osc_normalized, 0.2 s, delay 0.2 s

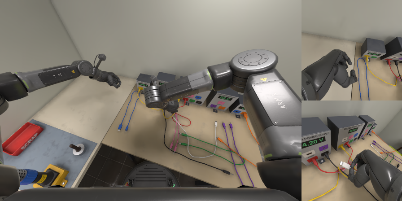R 436 -93 873, 27 9 -96, 15 -99 -5, 0, tips 17 38 107, 19 52 108, 7 45 63, -10 43 56, -22 42 51. L 566 188 911, -23 -64 -74, -94 -6 34, 9, tips 18 -30 107, 18 -64 108, 7 -44 75, -10 -40 66, -21 -39 59. Base. Head 0 50. Camera 87 2 1383, 61 0 -79, 0 -100 0

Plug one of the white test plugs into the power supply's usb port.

[0.072, 0.214, 0.011, -0.007, 0.046, -0.167, 0.99, 0.005, 0.017, -0.006, 0.006, -0.009, -0.008, 0.000, 0.000, 0.000, 0.000, 0.000, 0.000, 0.000, 0.000, 0.000, 0.000, 0.002, 0.000, 0.000, 0.000, 0.000, 0.81, 0.000, 0.000, 0.000, 0.000, 0.000, 0.000, 0.000, 0.000, 0.000, 0.000, 0.000, 0.000, 0.000, 0.000, 0.000, 0.000, 0.000, 0.000, 0.000, 0.000]
